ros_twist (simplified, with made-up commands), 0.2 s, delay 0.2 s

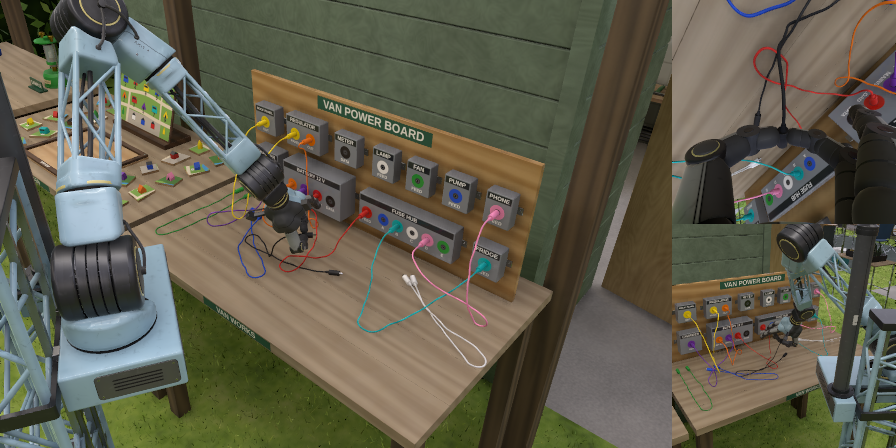R 532 335 127, 45 28 -85, 30 85 44, 7, tips 0 -17 158, 30 94 177, 0 13 161, -30 93 177. Base. Camera 178 -888 985, 29 79 -54, 94 -34 1

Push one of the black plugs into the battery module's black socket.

twist: {linear: {x: 0.008, y: 0.118, z: 0.002}, angular: {x: 0.67, y: -0.03, z: 0.84}}
gripper: {position: 0.000}
thumb: {thumb_x: 0.000, thumb_y: 0.005, thumb_z: -0.005}
index: {index_x: 0.000, index_y: 0.000, index_z: 0.000}
middle: {middle_x: 0.000, middle_y: -0.005, middle_z: -0.010}
ring: {ring_x: 0.000, ring_y: 0.000, ring_z: 0.000}
cmd_vel: {linear: {x: 0.000, y: 0.000}, angular: {z: 0.00}}
